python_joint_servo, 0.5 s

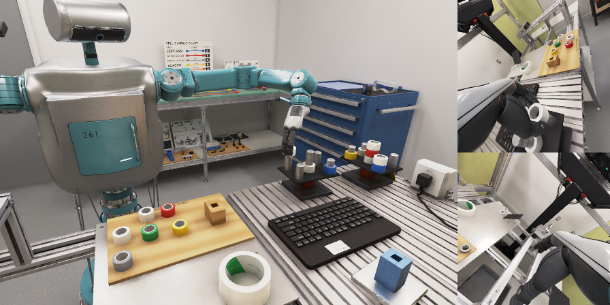R joints 125 47 -76 108 82 -96 60, 518 -203 339, 0 0 -100, 100 0 0, 96, tips 15 -12 123, 21 106 124, 4 106 125. L joints 47 94 -35 83 125 -70 -61, 442 531 145, 0 0 -100, -70 71 0, 34, tips 15 -23 124, 24 -71 125, 7 -72 125. Torso joints 224. Camera 1064 21 453, -84 39 -38, 43 90 0
right.servo_j([2.177, 0.824, -1.334, 1.893, 1.432, -1.676, 1.043])
right.gripper.move(0.096)
right.move_thumb(0.015, -0.012, 0.123)
right.move_index(0.021, 0.106, 0.124)
right.move_middle(0.004, 0.106, 0.125)
left.servo_j([0.818, 1.637, -0.618, 1.447, 2.177, -1.220, -1.056])
left.gripper.move(0.034)
left.move_thumb(0.015, -0.023, 0.124)
left.move_index(0.024, -0.071, 0.125)
left.move_middle(0.007, -0.072, 0.125)
torso.move(0.224)

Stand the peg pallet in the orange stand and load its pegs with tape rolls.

left.servo_j([0.772, 1.625, -0.686, 1.443, 2.209, -1.124, -1.124])
left.gripper.move(0.019)
left.move_thumb(0.016, -0.034, 0.121)
left.move_index(0.023, -0.066, 0.124)
left.move_middle(0.006, -0.066, 0.124)
